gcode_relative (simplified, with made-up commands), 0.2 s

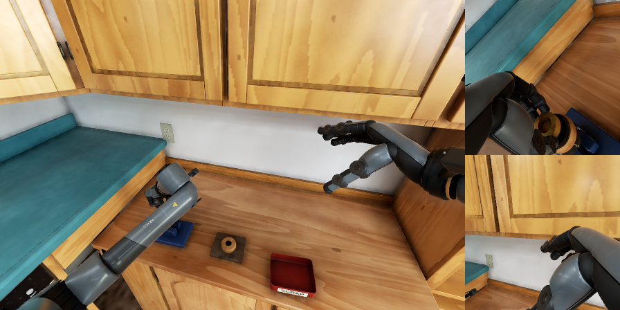R 479 -46 514, 19 75 -64, 92 9 38, 96, tips 17 -13 122, 29 106 123, 6 107 125, -18 107 121. L 539 421 161, 0 0 -100, -24 -97 0, 31, tips 17 -23 123, 26 -72 124, 6 -69 124, -14 -43 56. Base. Camera 135 27 722, 79 26 -55, 31 -95 0

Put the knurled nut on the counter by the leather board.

T2 G91 G1 X-0.1 Y0.2 Z2.9 A0.0 B0.0 C0.0 S16.0
T2 M100 (thumb) -0.1 1.4 0.0
T2 M100 (middle) 0.0 -1.5 0.0
